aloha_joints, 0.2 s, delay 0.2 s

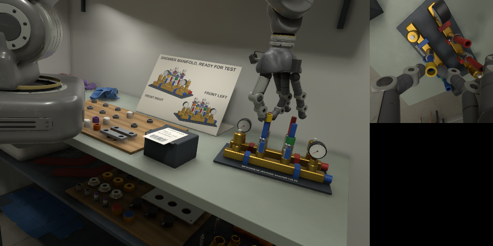R joints 7 29 8 95 -21 62 -21, 644 -5 174, 5 1 -100, 99 13 5, 18, tips 0 -22 175, 30 107 171, 0 19 177, -30 101 174. Torso joints 755. Camera 172 -561 330, 36 88 -30, 93 -34 12
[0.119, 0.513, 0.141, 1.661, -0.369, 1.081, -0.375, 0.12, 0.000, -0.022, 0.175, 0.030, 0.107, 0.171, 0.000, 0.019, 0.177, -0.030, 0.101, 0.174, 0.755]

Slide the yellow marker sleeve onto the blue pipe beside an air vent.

[0.127, 0.521, 0.150, 1.667, -0.372, 1.065, -0.365, 0.02, 0.000, -0.014, 0.172, 0.030, 0.108, 0.171, 0.000, 0.006, 0.173, -0.030, 0.101, 0.174, 0.755]
